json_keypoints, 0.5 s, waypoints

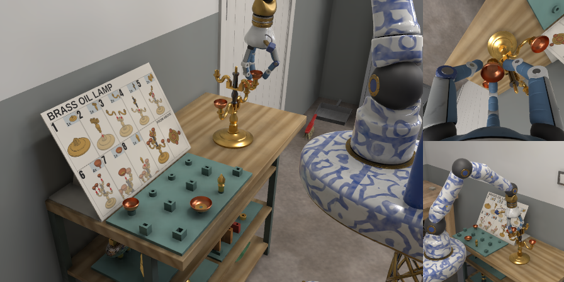R 488 -130 249, 8 -2 -100, 94 34 7, 40, tips 0 -29 147, 24 13 146, -24 14 146. Base. Camera -131 945 712, 51 -70 -49, -80 -59 1
{"arm": {"points": [479.1, -127.2, 368.5, 460.1, -139.9, 246.8, 516.7, -119.2, 250.8], "thumb": [0.0, -29.2, 146.5], "index": [24.2, 13.0, 146.1], "middle": [-24.5, 13.6, 146.2]}, "base": [0.0, 0.0, 0.000]}

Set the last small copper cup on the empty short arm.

{"arm": {"points": [472.0, -93.5, 397.5, 457.1, -111.5, 274.3, 524.3, -85.9, 283.8], "thumb": [0.0, -34.3, 146.5], "index": [29.4, 16.5, 146.1], "middle": [-29.7, 17.2, 146.2]}, "base": [0.1, 0.0, 0.000]}
